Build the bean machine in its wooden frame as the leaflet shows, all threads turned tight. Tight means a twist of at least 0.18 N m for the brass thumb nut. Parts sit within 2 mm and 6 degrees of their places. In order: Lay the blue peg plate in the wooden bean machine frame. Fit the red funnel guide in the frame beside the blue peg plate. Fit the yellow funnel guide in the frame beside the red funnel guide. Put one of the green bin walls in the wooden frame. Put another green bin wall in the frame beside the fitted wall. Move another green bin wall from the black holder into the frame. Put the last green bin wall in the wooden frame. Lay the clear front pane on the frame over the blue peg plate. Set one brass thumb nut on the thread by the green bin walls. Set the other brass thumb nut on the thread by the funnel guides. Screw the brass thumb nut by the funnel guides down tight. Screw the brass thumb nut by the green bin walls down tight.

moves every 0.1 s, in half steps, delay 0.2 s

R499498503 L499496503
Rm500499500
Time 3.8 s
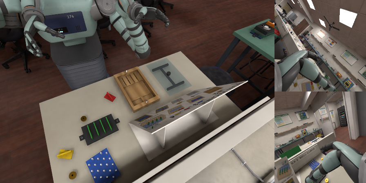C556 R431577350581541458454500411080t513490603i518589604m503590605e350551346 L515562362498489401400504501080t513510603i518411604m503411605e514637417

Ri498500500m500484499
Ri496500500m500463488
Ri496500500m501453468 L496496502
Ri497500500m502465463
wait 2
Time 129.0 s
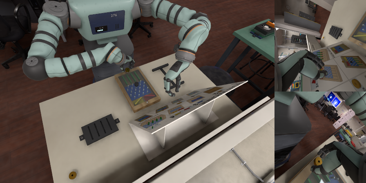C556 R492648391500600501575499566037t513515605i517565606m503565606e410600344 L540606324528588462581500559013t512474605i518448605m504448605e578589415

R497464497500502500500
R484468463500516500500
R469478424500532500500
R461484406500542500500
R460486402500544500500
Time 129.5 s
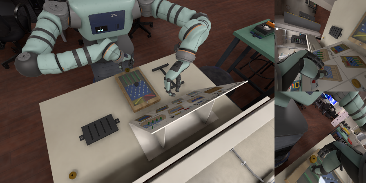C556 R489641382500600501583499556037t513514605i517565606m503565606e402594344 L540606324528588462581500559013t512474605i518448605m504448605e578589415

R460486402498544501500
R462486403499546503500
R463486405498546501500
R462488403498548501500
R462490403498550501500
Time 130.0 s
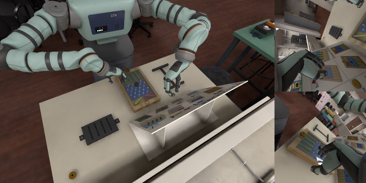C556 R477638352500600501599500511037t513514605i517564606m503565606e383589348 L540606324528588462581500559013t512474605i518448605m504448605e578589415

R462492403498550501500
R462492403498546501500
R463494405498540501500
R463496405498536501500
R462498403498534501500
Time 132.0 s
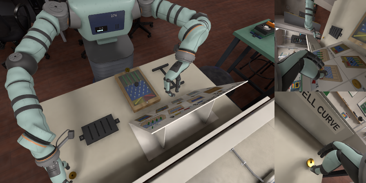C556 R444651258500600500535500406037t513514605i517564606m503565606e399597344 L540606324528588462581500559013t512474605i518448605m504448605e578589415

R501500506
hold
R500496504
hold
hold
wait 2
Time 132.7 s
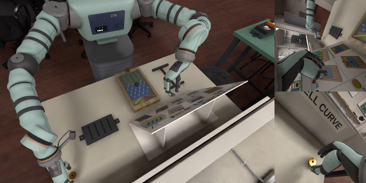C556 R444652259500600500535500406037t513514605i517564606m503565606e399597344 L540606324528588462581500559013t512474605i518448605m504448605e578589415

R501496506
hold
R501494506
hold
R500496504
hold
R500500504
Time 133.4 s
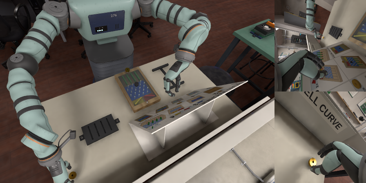C556 R444652259500600500535500406037t513514605i517564606m503565606e399597344 L540606324528588462581500559013t512474605i518448605m504448605e578589415

R502508504
R502516506500502500500
R502518506
R502516504
R500510504
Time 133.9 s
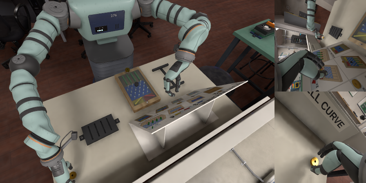C556 R445656259500600500534500406037t513514605i517564606m503565606e400599344 L540606324528588462581500559013t512474605i518448605m504448605e578589415

R498506505
hold
R500498504
hold
hold
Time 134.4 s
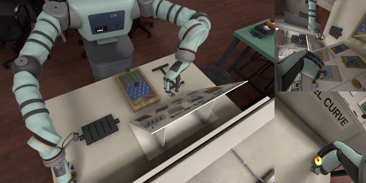C556 R445658259500600500534500406037t513514605i517564606m503565606e401600344 L540606324528588462581500559013t512474605i518448605m504448605e578589415

Rt500502500i500497500m500496500
Rt500505500i500494500m500494500
Rt500505500i500494500m500494500
Rt500505500i500494500m500494500
Rt500505500i500494500m500494500
Rt500504500i500494500m500493500
Rt500502500m500493499
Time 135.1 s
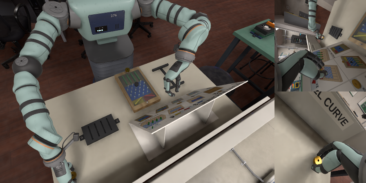C556 R445658259500600500534500406025t513520605i517557606m503557606e401600344 L540606324528588462581500559013t512474605i518448605m504448605e578589415

Rt500503499i500497499m500498499
Rt500508498i500495498
Rt501513497i500494498m501498499
Rt501513497i500493498m501497498
R500494504t501513497i500492498m500495498
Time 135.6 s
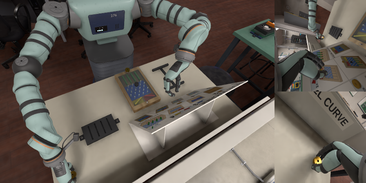C556 R445658259500600500534500406020t513521605i518554605m503554606e401600344 L540606324528588462581500559013t512474605i518448605m504448605e578589415

R500490504
R500482504
R498476505
R498470505
R501462506
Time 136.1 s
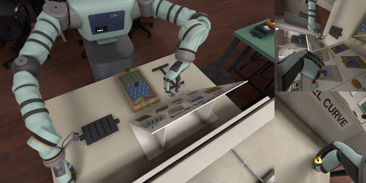C556 R445656259500600500534500406019t513522605i518554606m503553605e400599344 L540606324528588462581500559013t512474605i518448605m504448605e578589415

R509446516500496500500e495470498
R516434532501492502500
R531444556500486500500
R547466578500478500500
R553480586502474499500
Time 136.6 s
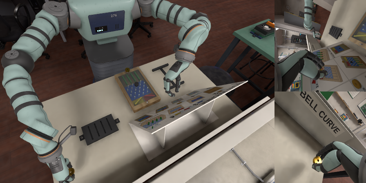C556 R448644263500600500539500408019t513522605i518554606m503553605e393590345 L540606324528588462581500559013t512474605i518448605m504448605e578589415

R554484588502474499500
R555484587502474499500
R555484587502474499500
R560486587502474499500
R561490585502474499500e514492496
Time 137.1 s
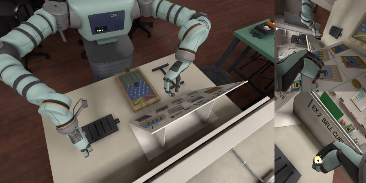C556 R463639289500600500561500421019t513522605i518554606m503553605e386586347 L540606324528588462581500559013t512474605i518448605m504448605e578589415

R565492583502474499500
R569494579500472500500
R572498576500472500500
R572500571502472499500
R577504567502472499500t502512497m501497499
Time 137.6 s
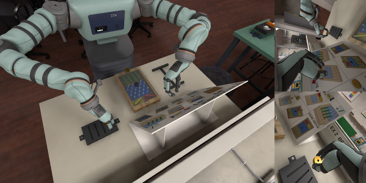C556 R481638311500600499579500439019t513522605i518554606m503553605e392585345 L540606324528588462581500559013t512474605i518448605m504448605e578589415

R580506563500472500500
R581508561500472500500
R582510558502472499500
R581510556502472499500
R580510554499472498500e576516504
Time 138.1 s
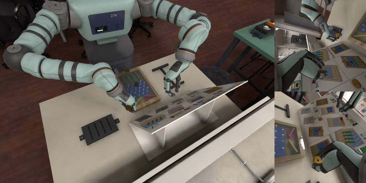C556 R501640327499600500592501460019t513522605i518554606m504553605e409589343 L540606324528588462581500559013t512474605i518448605m504448605e578589415

R566512546499478498500
R545510533499484498500
R523508518499490498500
R508508509
hold
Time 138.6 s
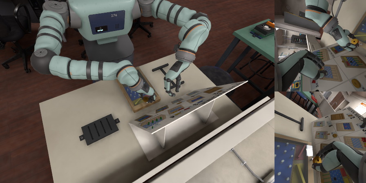C556 R519644339500600500598500481019t513522605i518554606m504553605e423593345 L540606324528588462581500559013t512474605i518448605m504448605e578589415

hold
hold
hold
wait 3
R496498500
hold
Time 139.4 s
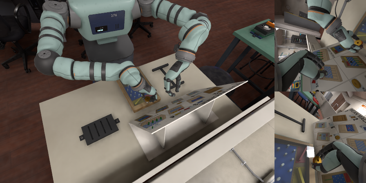C556 R520645340500600500598500481019t513522605i518554606m504553605e423593345 L540606324528588462581500559013t512474605i518448605m504448605e578589415

hold
R498496501
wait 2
R498500501
R500504500500498500500
R501506502
R499504503
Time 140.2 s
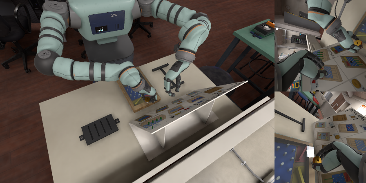C556 R520646339500600500598500481019t513522605i518554606m504553605e423594345 L540606324528588462581500559013t512474605i518448605m504448605e578589415

R499504503
R499504503
R496504502
R496502502
R498500501
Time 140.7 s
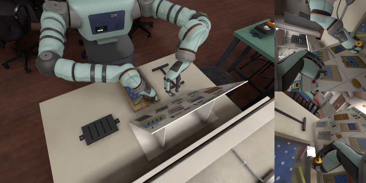C556 R520648339500600500598500482019t513522605i518554606m504553605e424595345 L540606324528588462581500559013t512474605i518448605m504448605e578589415

R499500503500502500500i499491497
R499498503500514500500
R498496501500528500500
R498496501500536500500
R498498501500536500500
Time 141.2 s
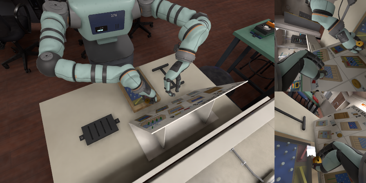C556 R520649339500600500596500471019t513522605i518554605m504553605e424595345 L540606324528588462581500559013t512474605i518448605m504448605e578589415

R498496501498536501500
R498496501500536500500
R498498501500536500500
R498496501500536500500
R498496501500536500500
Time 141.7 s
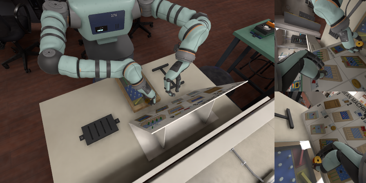C556 R520649339500600500580501440019t513521605i518554605m504553605e428592346 L540606324528588462581500559013t512474605i518448605m504448605e578589415

R498496501500534500500
R499496503498522501500
hold
hold
Rt502510498i499493498m500498500 L493486523500506500500
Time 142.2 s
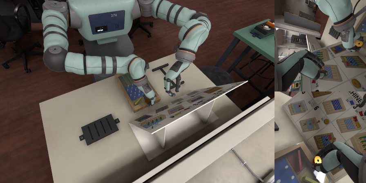C556 R520649339499600500563500423019t513521605i518554605m504553605e432590347 L540606324528588462581500559013t512474605i518448605m504448605e578589415

R496496502502500499500t501504499i500497499m500499500 L489474544503514501500
Rt500499500i500501500m500501500 L485464565503522501500
R498496501500498500500i500501500 L480460580503528501500
R499496503499486498500t500498500i500502500m500502500 L478460586504532500500
R496498502499472498500t500498500i500502500m500503500 L478464586505534502500
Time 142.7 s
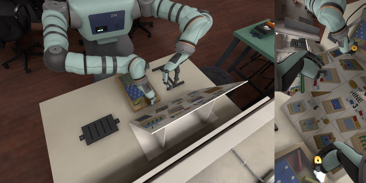C556 R520649339499600501564501423022t513520605i518555606m504554606e432590347 L536600337521589459589500546013t512474605i518448605m504448605e582586422

R496498502500466500500t500496500i500504500m500504500 L478472579505534502500
R498498501500464500500t500498500i500504500m500504500e485504496 L481480572507534501500
R498496501500464500500t500500499 L482488564507534501500
R498496501500466500500t500501500 L482496560505534502500
R496498502500466500500t500501500m500501499 L479512562504534498500
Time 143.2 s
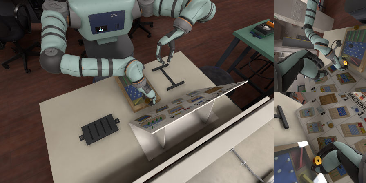C556 R520649339500600500583500444030t513517605i518559606m504559606e427592346 L531594356508590458598499519013t512474605i518448605m504448605e587584432

R496496502500464500500 L477530562504534494500
R496496502502464499500t500501500 L478552549504534494500
R498498501501466497500 L481572532504532494500
R498498501499466498500 L484586513504530494500
R496498502500464500500 L487592501504528494500
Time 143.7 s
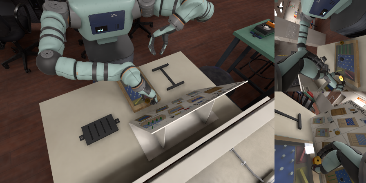C556 R520649339500600500597500478029t513518604i518560606m504560605e424595345 L525605372498592460599495484013t512474605i518448605m504448605e589590436

R498496501500464500500 L488594497504526494500
R498496501500464500500 L489592496502526495500
R496496502500464500500 L489592496501526493500
R496496502498466501500 L489588496501524493500
R496498502498466501500 L492568497500516496500
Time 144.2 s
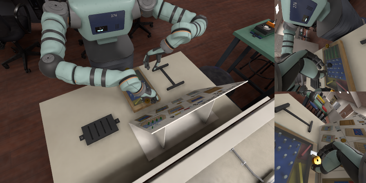C556 R520649339500600501599500512029t513518604i518560606m504560605e425600346 L522632371493593464591491459013t512474605i518448605m504448605e586606432

R497498503500464500500 L495546498501508497500
R497496503500464500500 L497526499499504498500
R498496501499466498500 L496516502
R498496501499466498500 L497514503500500500500
R497498503500468500500 L499518503
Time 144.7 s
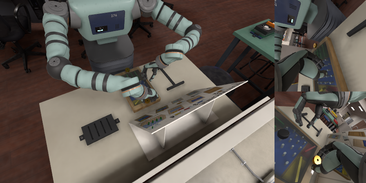C556 R520649339500600500590500544029t513518604i518560606m504560605e431603348 L521646370492593465586489451013t512474605i518448605m504448605e583614430

R497498503500480500500 L498516501
L498512501
L498508501
L498506501
L498504501
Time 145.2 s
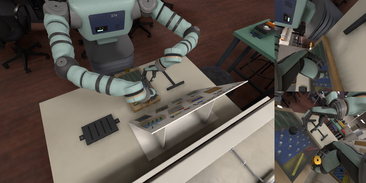C556 R520649339500600500581500558029t513518604i518560606m504560605e434604350 L521650370491593465586490451013t512474605i518448605m504448605e583616431

hold
L500504500i500498501
hold
R497496503 Li501497502
R487498516
R475498528e469498489
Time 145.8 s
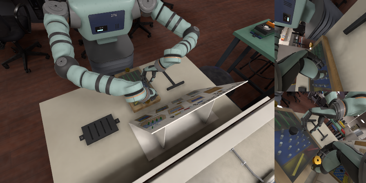C556 R520649339500600500582500558029t513518604i518560606m504560605e434604349 L521650370491593465586490451012t512474605i517450605m504448605e583617431

R473496518 Li501496501
R483496501
R500498480501500502500 Li501495501
R515498463
R515498459 Li501494502
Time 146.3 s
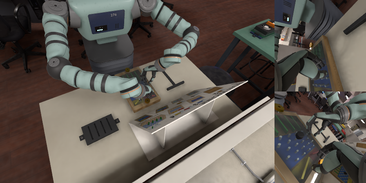C556 R515649342500600500582500558030t513518604i518560606m504561605e430604348 L521650370491593465586490451012t512474605i518450605m504448605e582617431

R512498462m500495500 Li501494502
R523498483i499494499m500496500
R534498509i499492499m500499500 Li501494502
R517496530i499495499 Li501493502
R492496541i500499500
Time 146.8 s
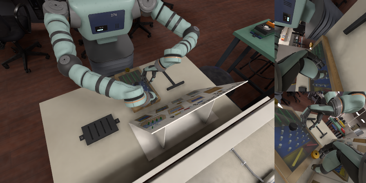C556 R522649335500600501582500558029t513518604i518561605m504560605e441603352 L521650370491593465587490451013t512474605i518449605m504448605e583616431

R482498543i500501500 Li501493501
R484496538
R471496519t505508500 Li501492501
R460498493t503509499e464498487 Li501492502
R481498471t501503500
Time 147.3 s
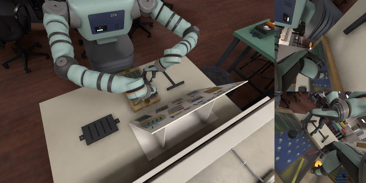C556 R518649344500600500582500558031t512517605i518560605m504560605e431604349 L521650370491593465586490451013t512474605i518449605m504448605e582616431

R507496462t500499500 Li501492502
R513496459
R512498462t499499500m499495499
R523500483i499495500
R534498509i499492499m500499500 Li502492502
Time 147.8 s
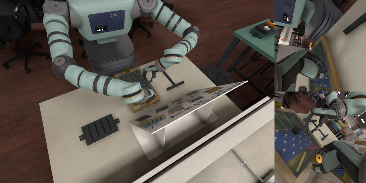C556 R519649335500600501581500558032t513519604i518566606m504561605e436603350 L521650370491593465587490451013t512474605i517448605m504448605e583617431

R517496530
R492496541i500499500
R481498541i500501500
R482498538t505504500
R471496519t507508500
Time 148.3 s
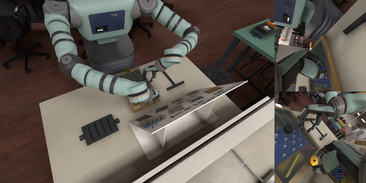C556 R521649341500600500582501558035t508512605i518559605m503560605e435604350 L521650370491593465586490451013t512474605i518448605m504448605e583616431

R462498493t505509499 Li500491503
R481498471t501502500
R506498463t499500500
R513498459t498499500 Li501490502
R512498462t499499500
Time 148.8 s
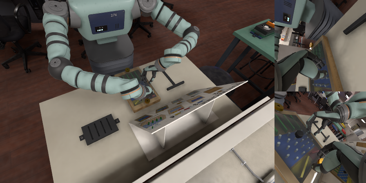C556 R517649340500600500582500558029t514520604i518560605m504563606e432604349 L521650370491593465587490451013t512474605i517449606m504448605e583616431

R525498483m500496499
R535498506i499492500m500499500 Li502490501
R517496530i500496500e508494503
R490498542i500499500m500501500
R481498541i500501500
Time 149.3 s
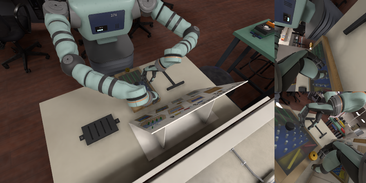C556 R523649337499600500582500558028t513518605i518559605m504560605e440603352 L522650370491593465586490451013t512474605i518448605m504448605e583616431

R483498540t504504500
R471496519t505508500
R460496493t504509499
R479498472t501503500 Li501490502
R507498460t499500500
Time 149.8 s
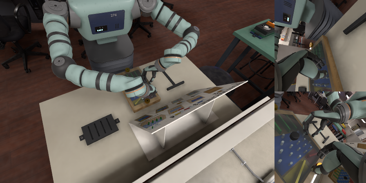C556 R516649343500600500582500558028t513519605i518560605m504560605e429604348 L521650370491593465587490451013t512474605i518448605m504448605e583616431

R515498459
R513498464t499499500m499495499 Li501490502
R523500483i499495499 Li501490502
R534498509i499492499m500499500
R517496530i500496499
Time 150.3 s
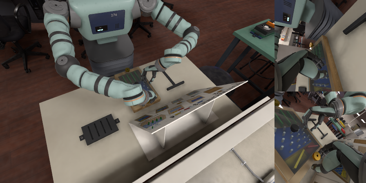C556 R521649334500600501582500558029t513519605i518563606m503560605e439603351 L521650370491593465587490451013t512474605i518448605m504448605e583616431

R489498540i500499500e468502486
R480498544i500501500e461502484
R485498541t504503500e474504491
R495496528t506508500
Rt504509499
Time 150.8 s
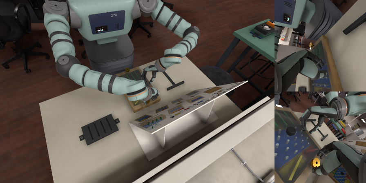C556 R520649343500600500582501558035t510512605i517560605m503560605e434603349 L521650370491593465586490451013t512474605i518448605m504448605e583616431

Rt502507499
Rt501503499
hold
Rt499501500
Rt498500500
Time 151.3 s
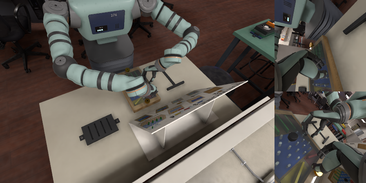C556 R521649345500600500582500558027t515521604i517560605m503560605e434603349 L521650370491593465587490451014t512474605i517447605m504448605e583616431

R500498500 Li502491503
Rt498499500
hold
Rt497499500
Rt497499500
R485498496 Li502490501
R463498485t497498500
R467498475 Li502490501
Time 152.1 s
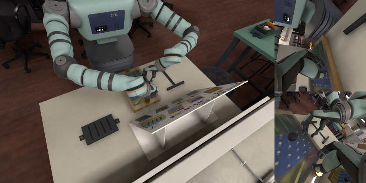C556 R521649345500600500582500558028t514520604i517560605m503560605e433603349 L521650370491593465587490451013t512474605i518448606m504448605e583616431

R494496466t500499500
R512496462t501500500 Li501490502
R513498459
R518500472m500495498
R533498496i499492499m500498499
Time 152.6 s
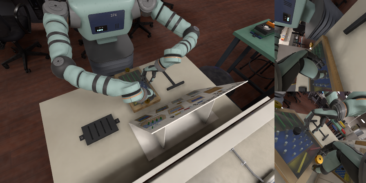C556 R518649337500600501581500558033t512518604i518565606m504562606e435603350 L521650370491593465587490451014t512474605i518447605m504448605e583616431

R528496520i500493500m499500500
R503498536i500499500m500501500
R483498542 Li501492501
R484498544e466500487
R479498531t505506500
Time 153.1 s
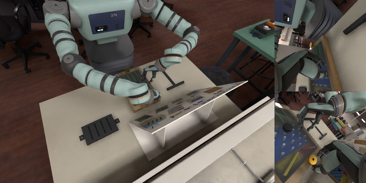C556 R522649339499600500582501558031t509515604i518559605m503560605e436603350 L521650370491593465586490451014t512474605i518447606m504448605e583616431

R464496507t506510500 Li501492502
R468496481t503507500 Li501493502
R494498466t500501500
R511500460500500500500
R512500458
